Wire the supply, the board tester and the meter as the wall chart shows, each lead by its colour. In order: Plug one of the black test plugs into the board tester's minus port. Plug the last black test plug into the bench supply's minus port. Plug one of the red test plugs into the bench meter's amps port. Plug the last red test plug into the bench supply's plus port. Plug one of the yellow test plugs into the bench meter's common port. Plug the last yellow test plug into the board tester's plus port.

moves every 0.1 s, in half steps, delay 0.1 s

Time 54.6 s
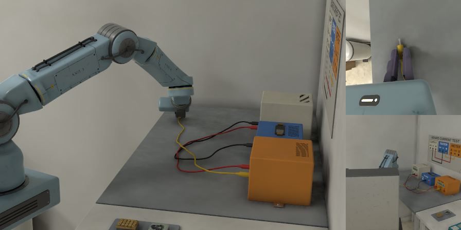C517 R508649733504570571600500494010e459569645

R504442489498514499500
R508434469498522499500
R518448445497532501500
R526466418495540503500
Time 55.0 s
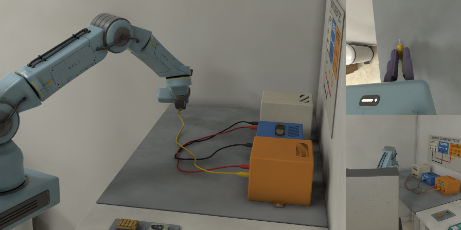C517 R509639730512571569599499484010e455560644

R534482395491546503500
R537494386490550505500
R537496386490550505500
R537498386490548505500
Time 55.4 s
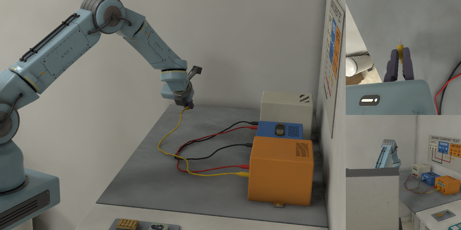C517 R516634709531575558588500453010e450546637

R534498387492548506500
R535498385494550504500
R536496388497550501500
R537498386501550498500
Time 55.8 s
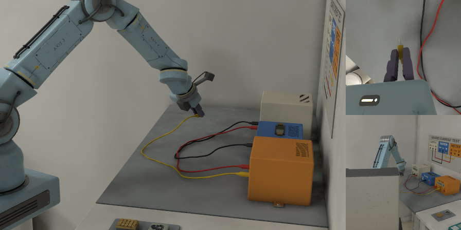C517 R523634684546579540565500424010e445540635

R535498385502548494500
R535498383503548490500e535482417
R537496386504550489500e533488422
R537498390504550489500
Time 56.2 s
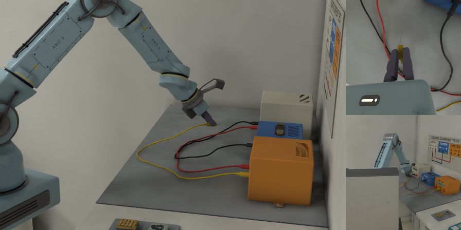C517 R531633658561577521532500405010e449536623

R539506393501548490500
R546522408499544491500
R554536425498542493500
R551540453499532496500
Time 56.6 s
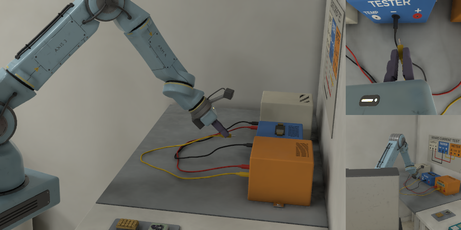C517 R541635635570572498497500400010e454537616

R540536475501520498500
R522522490
R509508499
hold
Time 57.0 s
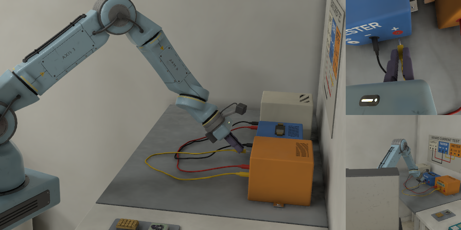C517 R549642628570570486480500402010e461546619

hold
hold
R504500501
R508498501
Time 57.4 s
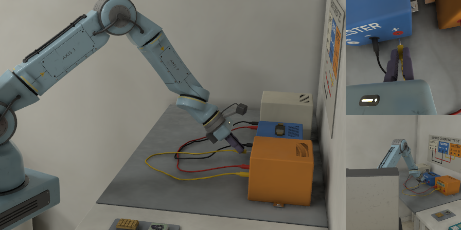C517 R549642628570570486480501402010e461546619

R511500497
R511500497
R511500497
R511498499
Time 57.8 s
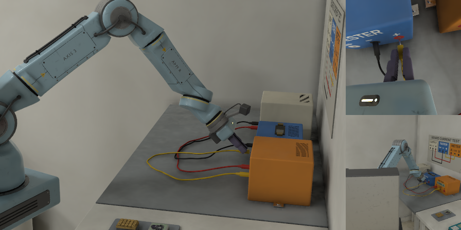C517 R552642628570570486480501402010e462547618

R511500497
R511500497
R513500498
R513502498
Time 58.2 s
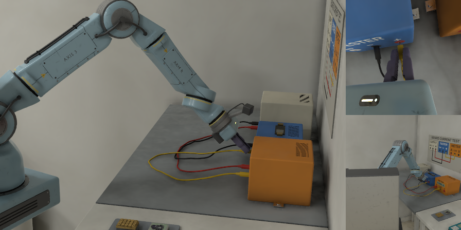C517 R554642627570571486480501402010e463548618

R516502497
R518502495
R519502493
R516502495
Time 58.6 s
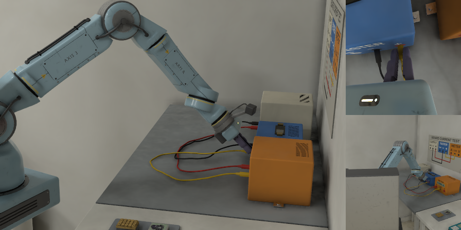C517 R555642627569571487480501402010e464549617

R514502496
R509502497
R504502499
R500502500
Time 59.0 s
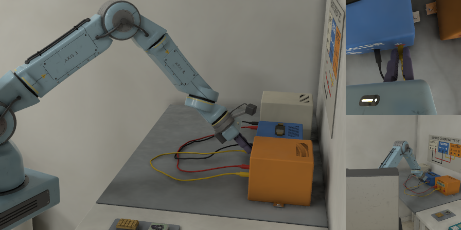C517 R555642627569571487481501402010e464549617

R497500501
hold
hold
R497500501500502500514
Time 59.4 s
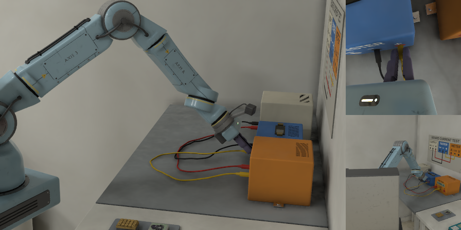C517 R555642627570570486480501402010e463549618

hold
hold
R499500502
R491488503
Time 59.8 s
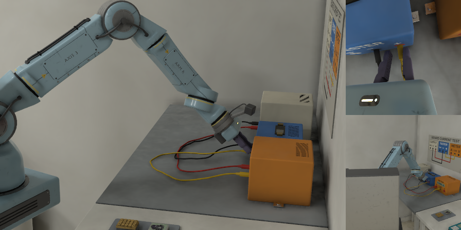C517 R555642627570570486479501402024e463549618

R472462503
R454432506
R445408508e440424479
R444396509500500500526e434422470
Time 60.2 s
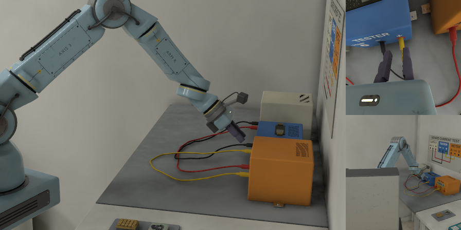C517 R548631628570570486480501402024e458541617

R450394511e435430468
R458404512499500502500
R468424509
R479450506
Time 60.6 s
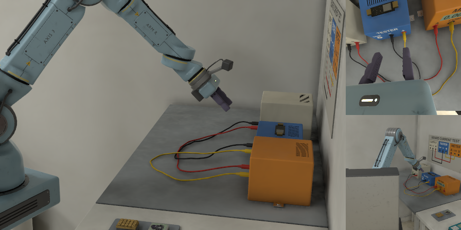C517 R538610631570570486480501402050e444526611

R491478503
hold
hold
hold
